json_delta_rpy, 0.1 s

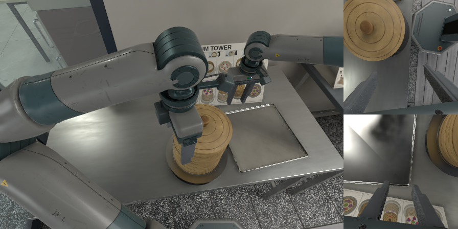R 627 -5 178, 0 0 -100, -14 99 0, 49. L 351 244 358, 1 -1 -100, -95 -32 0, 100. Base. Camera 122 256 802, 57 1 -82, 0 -100 -1

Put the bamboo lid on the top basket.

{"left": {"position": {"x": -1.0, "y": 0.4, "z": 0.1}}}
